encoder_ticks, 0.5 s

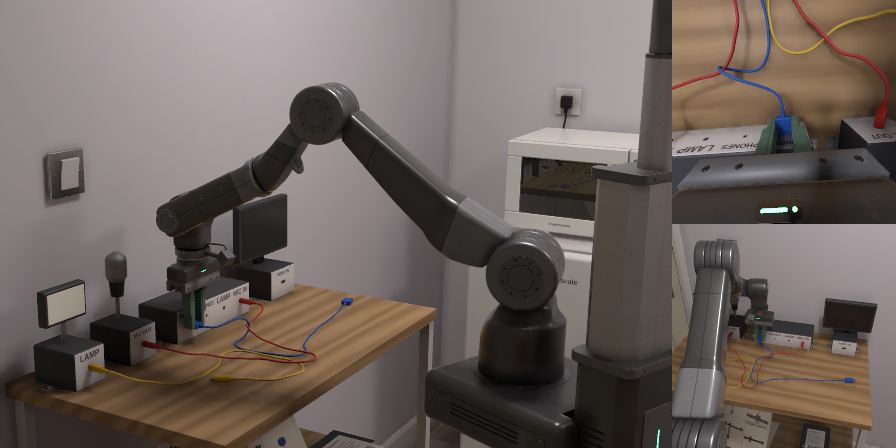R joints -33 62 55 0 63 10, 647 301 44, 0 0 -100, -38 92 0, 19. Torso joints 495. Base. Camera -969 1213 667, 77 -60 -22, -61 -79 1
1675,2757,2673,2050,2762,2163,19,495,0,0,2048

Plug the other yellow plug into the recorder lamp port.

1675,2756,2673,2050,2764,2163,33,495,0,0,2048
